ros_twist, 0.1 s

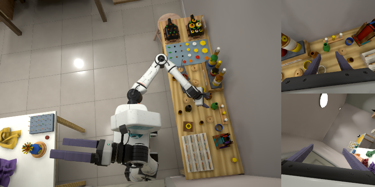R -106 -147 1023, -97 8 24, -20 36 -91, 128. L 569 252 150, 53 -5 -85, -8 -100 0, 63. Base. Camera 224 -209 1694, -10 33 -94, 99 0 -10

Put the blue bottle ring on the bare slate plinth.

right_twist: {linear: {x: 0.000, y: 0.000, z: 0.000}, angular: {x: 0.00, y: 0.00, z: 0.00}}
right_gripper: {position: 0.128}
left_twist: {linear: {x: 0.107, y: -0.193, z: -0.082}, angular: {x: -0.01, y: -0.05, z: -0.10}}
left_gripper: {position: 0.063}
cmd_vel: {linear: {x: 0.000, y: 0.000}, angular: {z: 0.00}}
